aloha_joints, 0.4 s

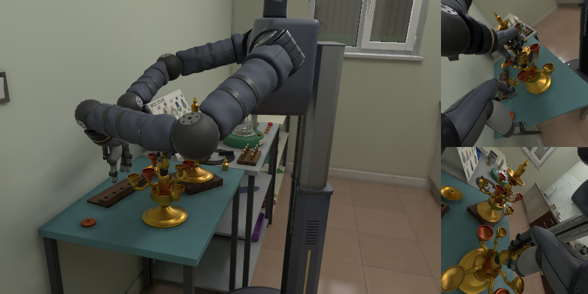R joints 76 -5 -101 71 105 -111 -147, 383 26 227, -11 -2 -99, -68 -73 8, 15, tips 16 30 124, 25 60 126, 6 61 125, -10 43 56, -22 42 51. L joints 52 49 -60 92 100 -74 -67, 485 189 236, -1 0 -100, 15 99 0, 58, tips 15 -11 124, 24 -83 125, 6 -84 125, -10 -41 66, -22 -40 60. Torso joints 851. Base. Camera 223 1152 656, -2 -94 -33, -100 1 3
[0.903, 0.852, -1.045, 1.610, 1.742, -1.293, -1.161, 0.60, 0.015, -0.011, 0.124, 0.024, -0.083, 0.125, 0.006, -0.084, 0.125, -0.010, -0.041, 0.066, -0.022, -0.040, 0.060, 1.324, -0.088, -1.756, 1.245, 1.824, -1.933, -2.573, 0.15, 0.016, 0.030, 0.124, 0.025, 0.060, 0.126, 0.006, 0.061, 0.125, -0.010, 0.043, 0.056, -0.022, 0.042, 0.051, 0.851, 0.000, 0.000, 0.000]

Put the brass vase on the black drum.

[0.853, 0.732, -1.072, 1.484, 1.578, -1.079, -0.953, 0.61, 0.015, -0.010, 0.124, 0.024, -0.083, 0.125, 0.006, -0.084, 0.125, -0.010, -0.041, 0.066, -0.021, -0.040, 0.060, 1.351, -0.099, -1.683, 1.297, 1.902, -1.954, -2.427, 0.37, 0.016, 0.021, 0.124, 0.023, 0.074, 0.125, 0.006, 0.072, 0.125, -0.010, 0.040, 0.059, -0.021, 0.039, 0.054, 0.851, 0.000, 0.000, 0.000]
